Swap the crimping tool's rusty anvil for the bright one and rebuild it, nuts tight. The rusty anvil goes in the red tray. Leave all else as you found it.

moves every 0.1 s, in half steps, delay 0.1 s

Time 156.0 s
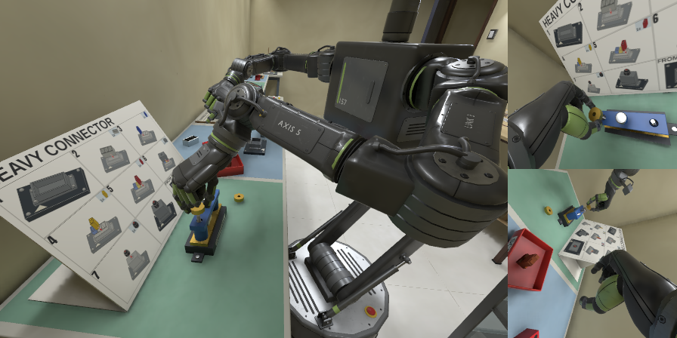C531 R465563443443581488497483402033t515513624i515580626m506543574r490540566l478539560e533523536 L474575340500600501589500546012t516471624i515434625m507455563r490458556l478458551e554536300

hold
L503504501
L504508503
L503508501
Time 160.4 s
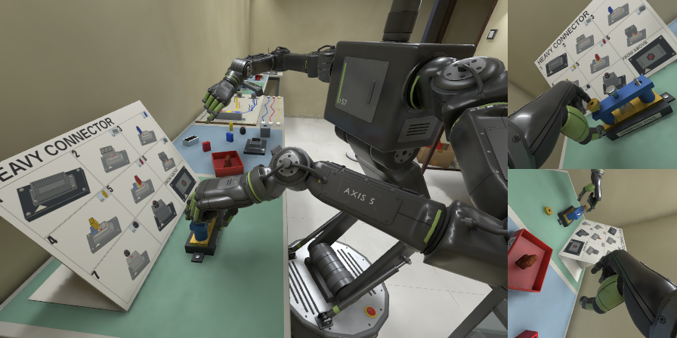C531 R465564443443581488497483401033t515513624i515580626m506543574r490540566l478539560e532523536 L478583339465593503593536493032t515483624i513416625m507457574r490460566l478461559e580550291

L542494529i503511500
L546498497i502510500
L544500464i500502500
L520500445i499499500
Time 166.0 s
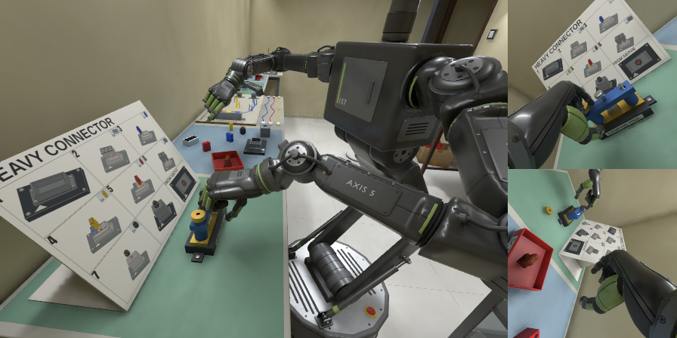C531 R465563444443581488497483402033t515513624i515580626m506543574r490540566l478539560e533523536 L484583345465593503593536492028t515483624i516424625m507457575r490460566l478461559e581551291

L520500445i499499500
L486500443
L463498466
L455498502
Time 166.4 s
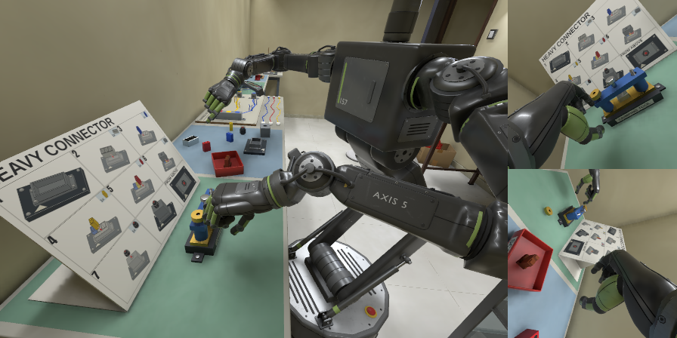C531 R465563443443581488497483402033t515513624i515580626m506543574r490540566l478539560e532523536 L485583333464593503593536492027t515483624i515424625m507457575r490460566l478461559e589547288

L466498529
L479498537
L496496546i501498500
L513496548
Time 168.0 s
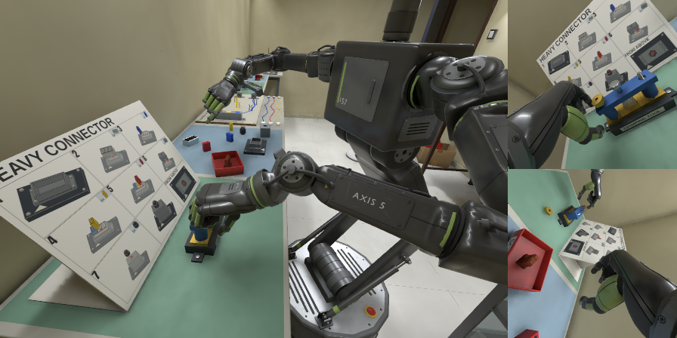C531 R465563443443581488497483402033t515513624i515580626m506543574r490540566l478539560e532523536 L479583334465593503593536493027t515483624i515426625m507457575r490460566l478461559e583548289

L502496508
L498496517
L493496532
L497496543
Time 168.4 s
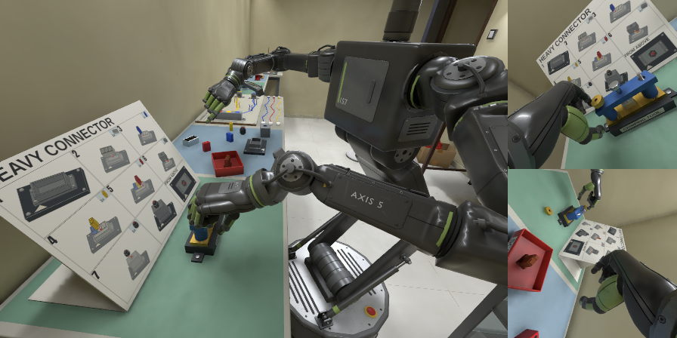C531 R465563443443581488497483402033t515513624i515580626m506543574r490540566l478539560e532523536 L479583335465594503593535493028t515483624i514422625m507457575r490460566l478461559e583549290

L512496546i502502501
L531496538i502505501
L542498525i502508500
L544498496e529488486
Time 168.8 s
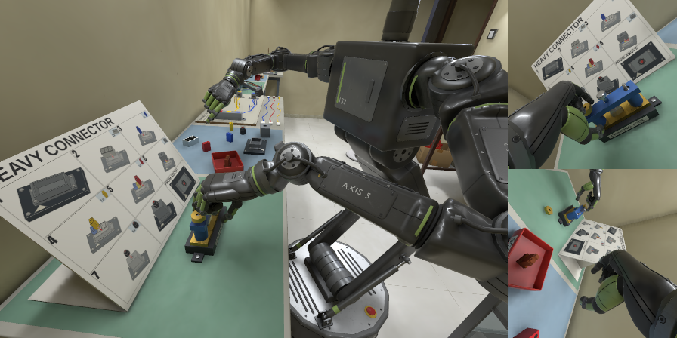C531 R465563444443581488496483402033t515513624i515580626m506543574r490540566l478539560e533523536 L481583344465593503593536492029t515483624i516421626m507457575r490460566l478461559e580552292

L544498464i500502499e548472475
L521500447i499499500e543472478
L486500443e516478488
L463498466
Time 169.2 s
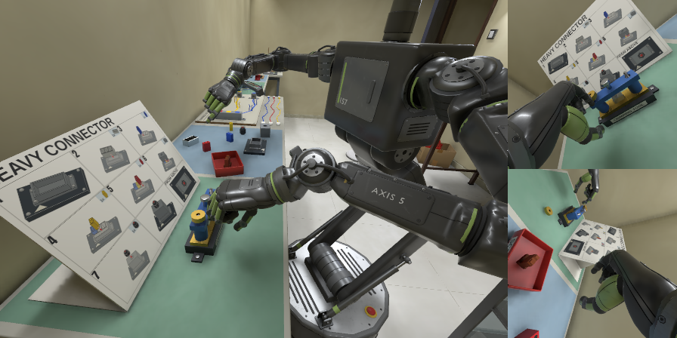C531 R465563443443581488497483402033t515513624i515580626m506543574r490540566l478539560e532523536 L487583336464593503593536492028t515483624i516424625m507457575r490460566l478461559e588548288

L457498501
L465498527
L478498538i500499500
L495496544
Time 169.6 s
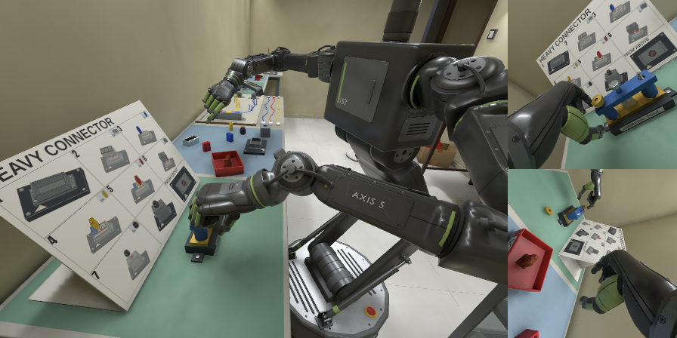C531 R465563443443581488497483402033t515513624i515580626m506543574r490540566l478539560e532523536 L479583335465593503593535493028t515483624i514423625m507457575r490460566l478461559e583548289

L514496545
L531496538i503506500
L541496528i502509500
L545498498i501509499
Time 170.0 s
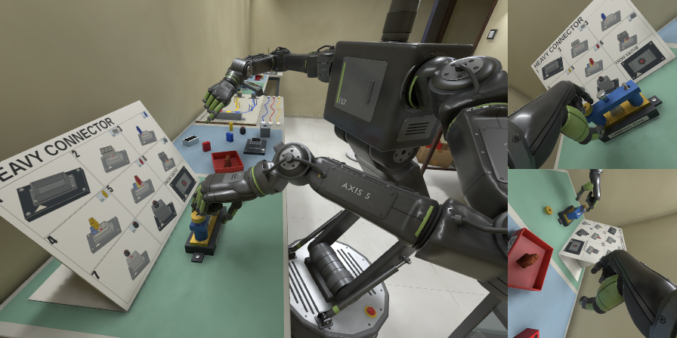C531 R465564444443581488496483402033t515513624i515580626m506543574r490540566l478539560e533523536 L481583344465593503593536492029t515483624i515421626m507457575r490460566l478461559e580551292

L544498464i500502500
L521500444i499499500
L486500443i499498500
L464498468
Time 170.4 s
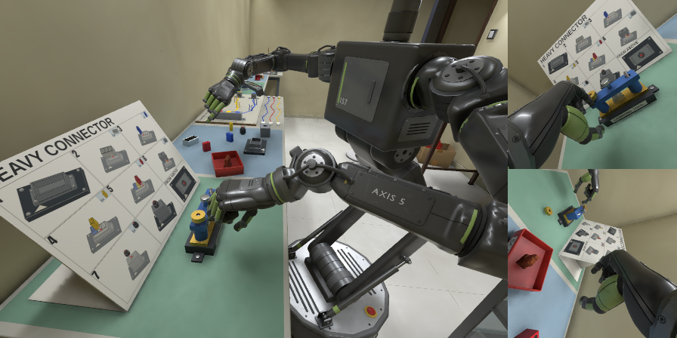C531 R465563443443581488497483402033t515513624i515580626m506543574r490540566l478539560e532523536 L487583336464593503593536492027t515483624i515425625m507457575r490460566l478461559e589548288

L456498504
L463498528e454512517
L478496535
L497496543
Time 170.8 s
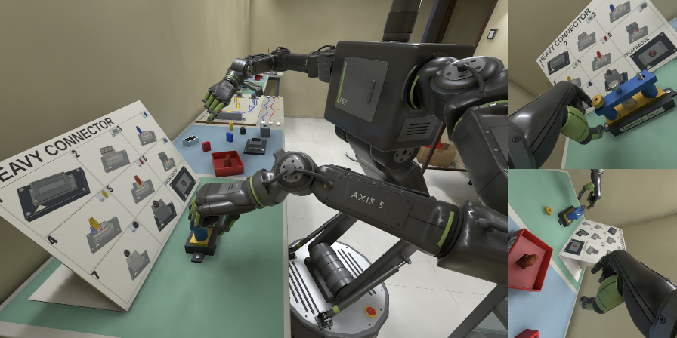C531 R465563443443581488497483402033t515513624i515580626m506543574r490540566l478539560e532523536 L478583335465594503593535493027t515483624i514424625m507457575r490460566l478461559e583548290

L515496547i502501500
L530496541i503506500
L541496528i503509500
L545498498i502509500
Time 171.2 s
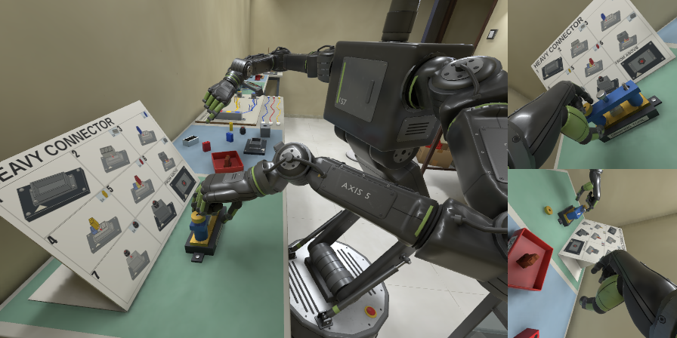C531 R465564444443581488496483402033t515513624i515580626m506543574r490540566l478539560e533523536 L481583344465593503593536492029t515483624i515421625m507457575r490460566l478461559e580551292

L544498464i500502500
L521500444i499499500
L487500441
L460498461
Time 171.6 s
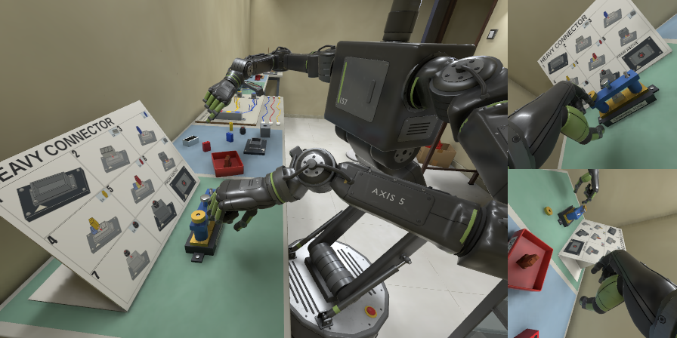C531 R465563443443581488497483402033t515513624i515580626m506543574r490540566l478539560e532523536 L487583336464593503593536492027t515483624i516425625m507457574r490460566l478461559e589548288

L446498494
L455498523
L479498540e460510515
L504496544e478510510
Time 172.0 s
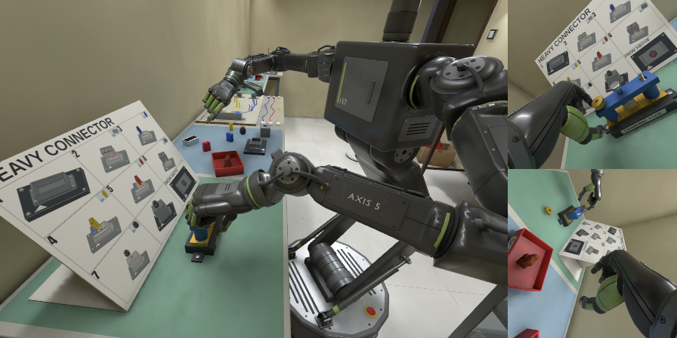C531 R465564443443581488497483402033t515513624i515580626m506543574r490540566l478539560e532523536 L477583336465594504593535492028t515483624i515424625m507457575r490460566l478461559e582549290

L520496544i500501500
L532496537
L542496525i501507500
L546498497i501508499
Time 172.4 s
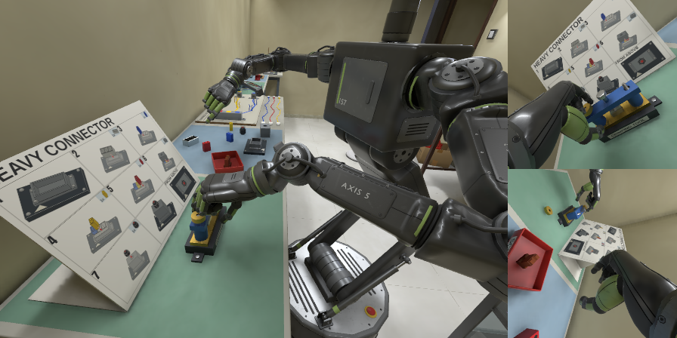C531 R465563444443581488497483402033t515513624i515580626m506543574r490540566l478539560e533523536 L481583344465593503593536492029t515483624i515421626m507457575r490460566l478461559e579551292

L546500463i501502500
L521498444i500499500
L487500441
L458500462
